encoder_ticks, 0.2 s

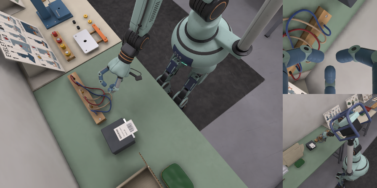R joints 8 17 133 -19 -28 10, 514 -38 169, 75 4 -67, 66 5 75, 21, tips 0 -18 133, 17 9 132, -16 9 132. Torso joints 276. Base. Camera 602 326 856, -24 -33 -91, -76 65 -4
2136,2246,3565,1837,1734,2156,21,0,-18,133,17,9,132,-16,9,132,276,0,0,2048

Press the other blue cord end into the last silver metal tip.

2138,2226,3575,1829,1744,2165,21,0,-18,133,16,9,132,-16,10,132,276,0,0,2048
